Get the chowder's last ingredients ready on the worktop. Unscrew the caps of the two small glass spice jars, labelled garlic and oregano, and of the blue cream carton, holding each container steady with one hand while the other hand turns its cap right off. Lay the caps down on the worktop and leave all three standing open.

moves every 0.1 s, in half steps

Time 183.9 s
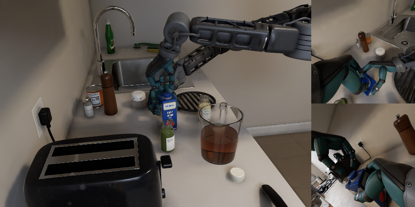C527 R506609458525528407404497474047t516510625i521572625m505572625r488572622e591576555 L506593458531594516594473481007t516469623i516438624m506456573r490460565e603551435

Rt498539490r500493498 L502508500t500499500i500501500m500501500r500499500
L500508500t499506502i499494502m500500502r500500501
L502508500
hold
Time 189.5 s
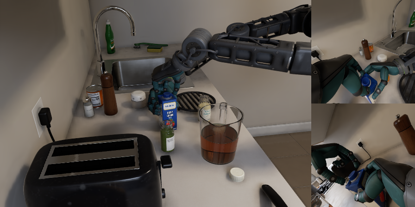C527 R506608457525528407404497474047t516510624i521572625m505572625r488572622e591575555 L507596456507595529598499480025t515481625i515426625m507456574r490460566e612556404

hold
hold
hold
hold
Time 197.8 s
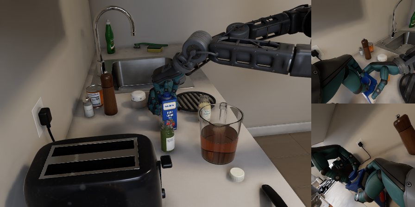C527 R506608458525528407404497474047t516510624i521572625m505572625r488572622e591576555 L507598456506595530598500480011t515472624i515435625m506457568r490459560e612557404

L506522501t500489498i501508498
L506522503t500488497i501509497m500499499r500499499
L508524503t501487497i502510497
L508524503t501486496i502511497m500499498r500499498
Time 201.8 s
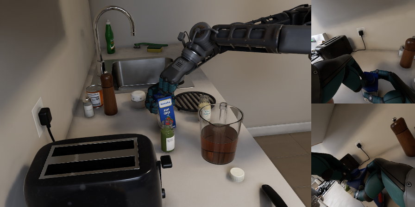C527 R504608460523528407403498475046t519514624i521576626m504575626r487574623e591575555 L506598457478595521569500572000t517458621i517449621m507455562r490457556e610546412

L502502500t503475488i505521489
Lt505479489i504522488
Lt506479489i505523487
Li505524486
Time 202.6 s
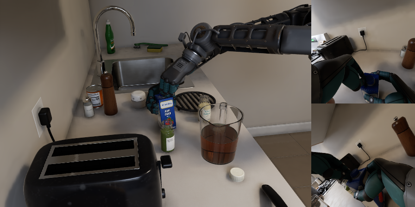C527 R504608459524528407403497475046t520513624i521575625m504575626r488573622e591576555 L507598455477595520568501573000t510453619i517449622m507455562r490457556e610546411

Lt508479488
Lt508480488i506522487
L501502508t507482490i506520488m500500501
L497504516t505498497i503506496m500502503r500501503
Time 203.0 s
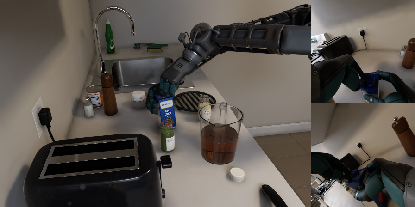C527 R504608459523528407403497475046t520513624i521575625m504575626r488573622e591576555 L506598455477595520568501573000t510454619i517449622m507455563r490457556e610546411

L496504520t504522504i501484504m500502508r500501506
Rt498536490m500487496r500494499 L497504518t502534504i500471505r500502509
Lt501529504i498469505m500500506r500502507
Lt503521502i498481501m499500505
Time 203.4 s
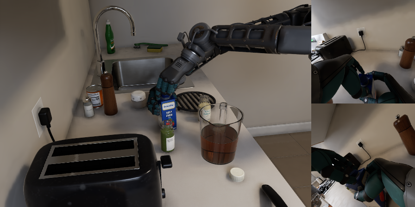C527 R505609458524528407404497474047t518513624i521574626m504574625r487574622e591576555 L506599457477595521568501573031t513485623i517419627m507457571r490460565e609546413

L502502502t502506500i499496499
Lt501500500i499503499r500500501
R504512499 L502498500t500497500
L502486500t500497501i499503500
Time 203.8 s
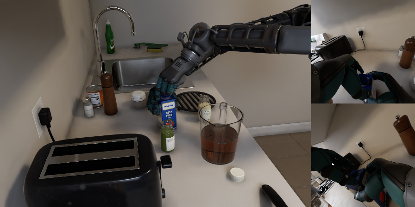C527 R505609458524528407404497474047t518512624i521574626m504574625r487573622e591576555 L506598458477595521569500573033t514487623i516420626m506457574r490460566e609546413

Rt500537490i500477494m500489497 L502472500500508500500
R506512501 L505468497498530498500
L505472495497556495500t500499500i500501499
L503476494497576495500e522506455
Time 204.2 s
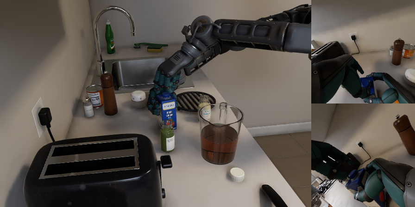C527 R506609458524528407404497474047t518512624i522574626m504574625r488573622e591576555 L506592457486596524585500552030t514485624i515422626m506457574r490460566e611545409

L503480496497586495500t501499500i500501499e517514464
L501486496496586497500e505522481
Rt501538490i499478494 L500492498496584497500e492532501
L498496500496578497500e484530520
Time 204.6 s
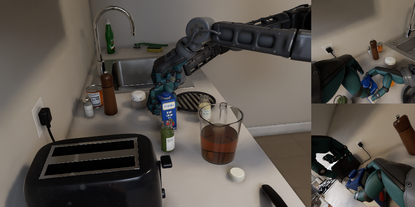C527 R506609458524528407404497474047t518512624i522574626m504574625r488573622e591576555 L507590457502597525600498503029t515484624i515423625m506457574r490460566e613549405

L500498502496570497500
L500500502498546500500
L502502500498520500500
L502502500
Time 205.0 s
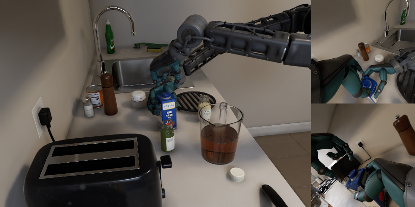C527 R506609458524528407404497474047t519512624i523574626m504574625r488573622e591576555 L507589457511597522595496469029t515484624i515423625m506457574r490460566e609553410

R504512499
hold
hold
Lt500501501i500497501m500500503
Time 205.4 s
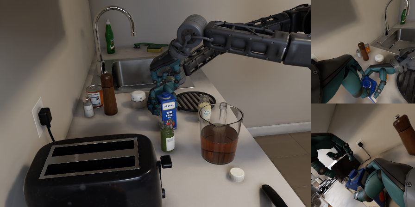C527 R505609458524528407404497474047t519512624i523574626m504574625r488573622e591576554 L507589457511597521595496469029t515484624i515423625m506457574r490460566e609553410

Rt502538490i498478494 Lt500509502i502489502m500498518
Lt500519501i505481501m499478540
Lt500524498i506481499m500455544
Lt500518497i506483497m501446531
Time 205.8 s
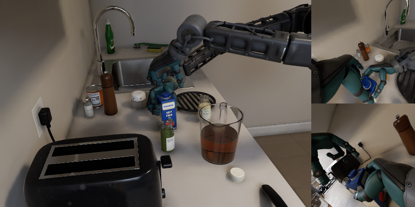C527 R505609458524528407404497474047t520512624i522574626m504574625r488573622e591576554 L507589457511597521595496470077t515506625i521402626m505426621r490460566e609553410

Lm502461512
Lt500504499m501478501
hold
hold
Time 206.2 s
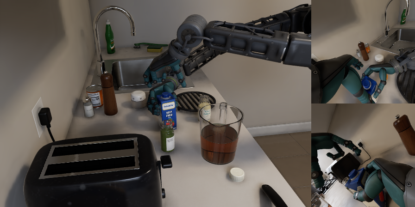C527 R505609458524528407404496474047t520512624i522574626m504574625r488573622e591576554 L507589457511597521595496470096t515512623i523394624m506395625r490460566e609553410

hold
Lm500499500
R510512500
R512512500
hold
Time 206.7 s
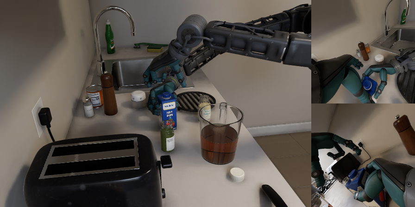C527 R506609458524528407404496474047t519512624i522574626m504574625r488574622e591576556 L507589457511597521595496470096t515512623i523394624m506394625r490460566e609553410

hold
hold
R508514499
hold
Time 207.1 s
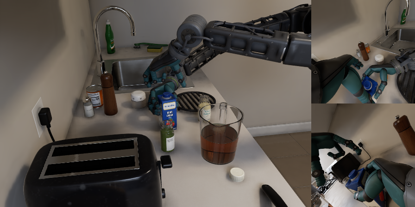C527 R506609458524528407403496474047t519512624i522574626m504574625r488574622e591576556 L507589457511597521595496470096t515512623i523394624m506394625r490460566e609553410

hold
L502506500t500494501i500510501m500507500
L502510500t500489501i500516501m500512500
L502512500t500487501i500514501m500512500
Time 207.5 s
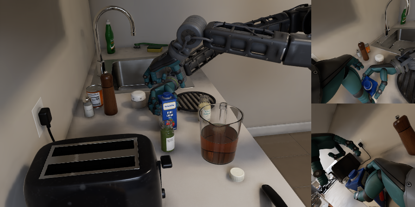C527 R506609458524528407403496474047t519512624i522574626m504574625r488574622e591576556 L507590457511597521595496470088t515506624i523404625m506400625r490460566e609553410

L502510500t500487500i500512500m500512500
L502510500t500488500i500512500m500512500
L502510500t500487500i500511500m500512500
L502510500t500487500i500511500m500512500
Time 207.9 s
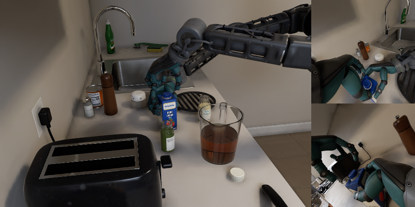C527 R506609458524528407403496474047t519512624i522574626m504574625r488574622e591576556 L507592457511597521595496470057t515490624i523420625m506416625r490460566e609554410

Rt504538490m500489498r500494499 L502510500t500489500i500505500m500512500
L502510500t500497500i500505500m500505500
L502510500t500498500m500504500
L502512500i500502500
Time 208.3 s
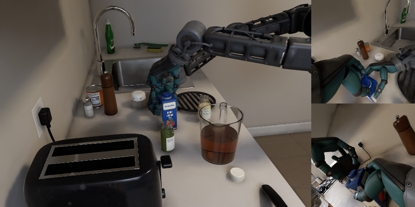C527 R506609458524528407403496474047t519512624i522574626m504574626r488574622e591576556 L506594457511597521595496470040t515482624i523427626m506426625r490460566e609555410

L502512500t501490498i500505499m500506498r500500498
L502512500t500496499i500502499m500502499r500500499
L502510500t500500501i500499500m500499500r500500501
L502510500t499503501r500500501
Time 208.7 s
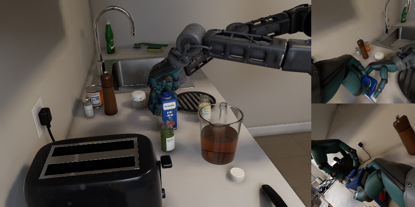C527 R506609458524528407403496474047t520512624i523574626m504574626r488574622e591576556 L506595457511597521595496470032t515477624i523430625m506429624r490460565e609556410

L502510500
hold
hold
hold
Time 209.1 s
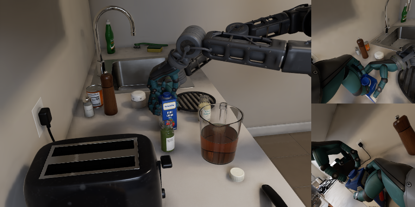C527 R506609458524528407403496474047t520512624i523574626m504574626r488574622e591576556 L506597457511597521595496469035t515478624i523428625m506428625r490460566e609557410

L504502501502500502500t500495500i500505500m500504500
hold
L504502501t500495500i500505500m500504500
Lt500496500i500505500m500504500
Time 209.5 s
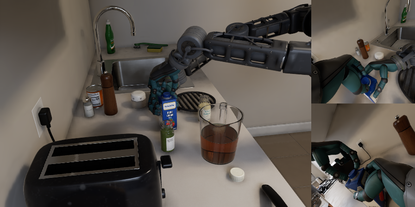C527 R506609458524528407403496474047t520512624i523574626m504574626r488574622e591576556 L506597457510597522595497469027t515474624i523433625m506431625r490460566e610557409

Lt500501500i500505500m500504500
Lt500501500i500505500m500504500
Li500505500m500504500
Li500505500m500504500
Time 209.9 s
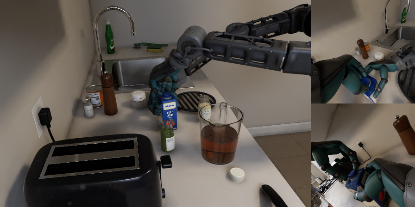C527 R506609458524528407404496474047t520512624i523574626m504574626r488574622e591576556 L506597457510597522595497469022t514475625i523438626m506436625r490460566e610557409

Li501500500m500505500
R506512499 Lt501497500i500502500m500501500
Lt501492499i499504499m500501499r500500498
Lt501493499r500500497
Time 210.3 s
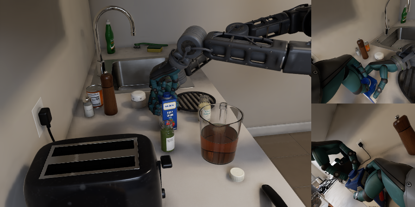C527 R506609458524528407404496474047t520512624i523574626m504574626r488574622e591576556 L506596457510597522595497469020t515474625i524440626m506437625r490460566e610557409

Lm500502499r500500497
Lt500496499r500500497
Lt501494498i500504498m500503498r500500497
Lt501493498
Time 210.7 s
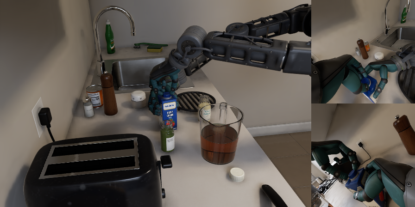C527 R506609458524528407404496474047t520512624i523574626m504574626r488574622e591576556 L506596457510597522595497469019t515473624i524440625m506438625r490460561e610557409

Lm500503499r500499498
Li499504499
Lm500504499r500499499
Lr500499499
hold
L504504501
L504508501
L504510501
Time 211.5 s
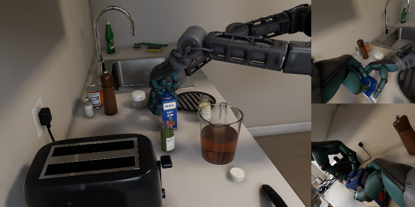C527 R506609458524528407404496474047t520512624i523574626m504574626r488574622e591576556 L506597457510597522595497469018t515472624i524441625m507438625r490458559e610557409

L504512501500500500500
L506514501
L506516501r500500501
hold
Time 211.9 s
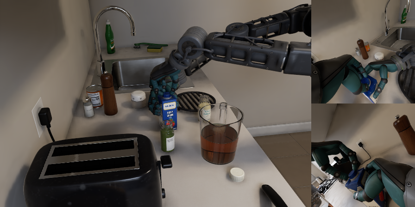C527 R506609458524528407404496474047t520512624i523574626m504574626r488574622e591576556 L506597457509597522595498470018t515473624i524441625m507438625r490458559e610557408

hold
Lt500492499r500501501
Lr500501502
R506514499
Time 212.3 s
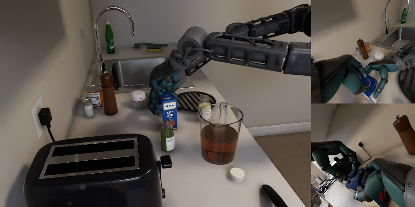C527 R506609458524528407404496474047t520512624i523574626m504574626r488574622e591576556 L506597457509597523595498470019t515473624i524441625m507438625r490459561e610557408

hold
Lr500500501
R508512499 Lt501490498i499504499
hold
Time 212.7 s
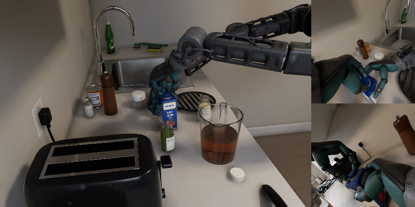C527 R506609458524528407404496474047t520512624i523574626m504574626r488573622e591576556 L506597457509597523595498470018t515473625i524441625m507438625r490459562e610557408

Lt501488497i499505499m499505499
hold
hold
Lt500492498i499504499m500504498r500500499
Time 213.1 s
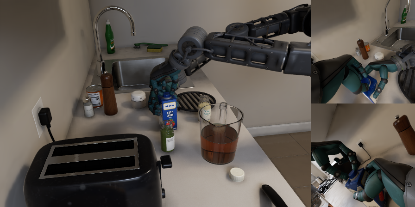C527 R506609458524528407404496474047t520512624i523574626m504574626r488573622e591576556 L506597457509597523595498470017t515472624i524441625m506438625r490459562e610557408

hold
hold
R506514499 L506514501498488500500
L506512499498476498500t500492498i500503499m500503499r500500501
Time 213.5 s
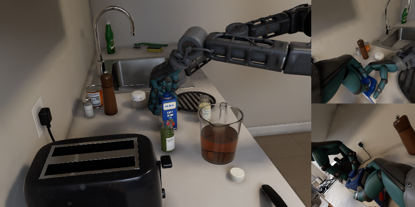C527 R506609458524528407404496474047t520512624i523574626m504574626r488573622e591576556 L506597457509597523596498472018t514473624i524441625m506438625r490459561e610557408

L506512499500470498500e511484484
L506512499500472498500
L506512501500482500500
hold
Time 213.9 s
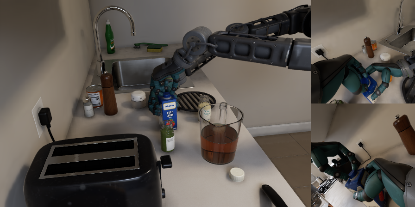C527 R506609458524528407404496474047t520512624i523574626m504574626r488573622e591576556 L507597457505597524599498489018t513472624i524442625m506437625r490459562e612554405

L504512499t504492499i499503499m500506498
Lt504491499
R508512499i497477494m500489497r500495499 Lt504490498i498504499m500507497
hold
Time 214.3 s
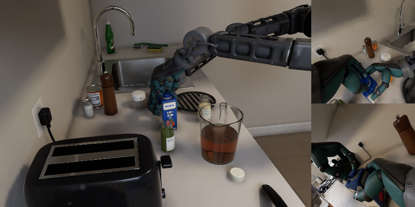C527 R506609458524528407404496474047t520512624i522574626m504574626r488574622e591576556 L506597457504597524599498490018t513472624i524442625m507437625r490459562e612554405

R508514499
Lt504493499i499502499m499505498r500500499
Lt503495499i500502499m500504498
L502510500t501498500i500501500m500501500r500500501
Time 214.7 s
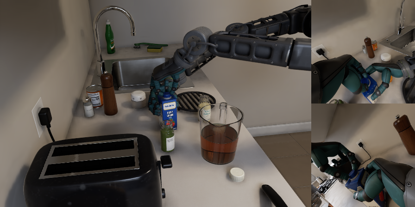C527 R506609458524528407404496474047t520512624i521574626m504574626r487574622e591576557 L506597457504597524599498490018t513472624i524442625m506437625r490459562e612554405

L502506500t500501500i500499500m500499500r500500501
L502504500t500503500i499497500m500497500
L504506501498502500500t500504500i500494500m500495500
L502506498496510501500t501508500i501485500m500491500r500500501
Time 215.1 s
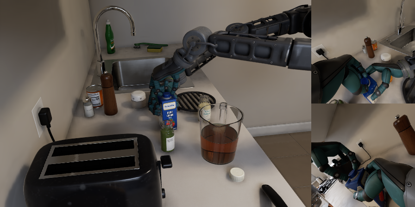C527 R506609458524528407404496474047t520512624i521574626m504574626r487574622e591576556 L506597457505597524599498489024t513476624i523439625m507434625r490459562e612554406

L502506498491522504500t502505500i500484500m500494500r500501502
L502504502491532506500t502501500i500490500r500501503
R506512499 L503506505488538508500i499499500
L504506503488538508500
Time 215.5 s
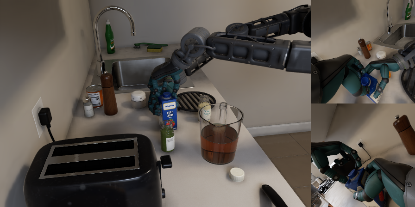C527 R506609458524528407404496474047t520512624i521574626m504574626r487574622e591576556 L506598457505599516595500470038t515479624i524425625m507428625r490460565e611556407

L504504501488540508500
L502504500488540508500i500501500
L502506500488538508500
L502504500491524506500
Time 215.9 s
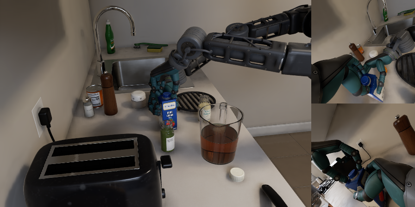C527 R506609458524528407404496474047t520512624i521574626m504574626r487574622e591576556 L506598457502600507583502444036t515479624i523427625m507428625r490460566e609558410

L504504501
hold
Rt501538490
L502502500
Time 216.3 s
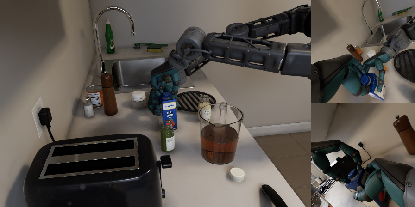C527 R506609458524528407404496474047t520512624i521574626m504574626r487574622e591576556 L506598456501600505581502441036t515479624i523427625m507428625r490460566e609558410

hold
L502502502
hold
hold
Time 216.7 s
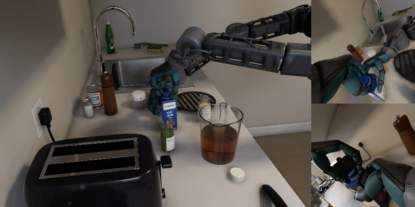C527 R506609458524528407404496474047t520512624i521574626m504574626r487574622e591576556 L506598457501600505581502441036t515479624i523427625m507428625r490460566e609558410

L504502501
hold
hold
Lt501493500i498507500m497492500
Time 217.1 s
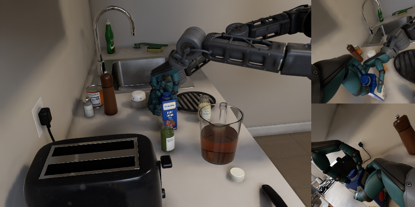C527 R506609458524528407404496474047t520512624i521574626m504574626r487574622e591576556 L507598457501600505581502441036t515479624i523427625m507428625r490460566e609558410

Lt502481499i499509500m498488501
Lt503475495i499514496m498488500
Lt504473492i499514495m499488499
R508514499 Lt504469488m500492499
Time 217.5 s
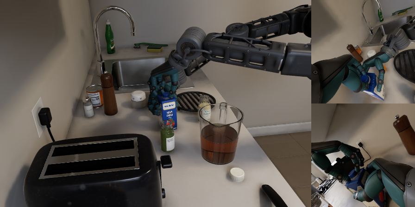C527 R506609458524528407403496474047t520512624i521574626m504574626r487574622e591576556 L507598456501600505581502441030t516469625i523433625m504415626r490460566e609558410

Lt503469488
Lt503469487
R511512498 Lt503469486
Lt504469486
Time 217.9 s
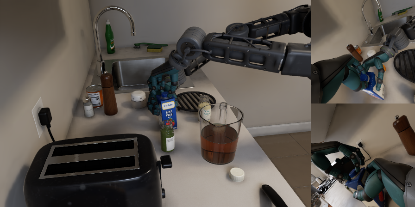C527 R506609458524528407403496474046t521514624i521575626m504575626r487574622e591576556 L507599456502600505581501441029t514464624i523430625m504409625r490460566e609558410

R511514498
Rt499536490i500475493m500487496
hold
Lt501491496i498508500
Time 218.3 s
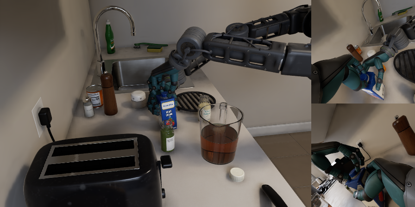C527 R505609458524528407403497474046t521514624i522576626m504575626r487574622e591576556 L507598456502600505581501441029t514463624i523429625m504409625r490460566e609558410

Lt498518500i498507501
Lt498519500
Lt498521499
Lt498515499i499503500
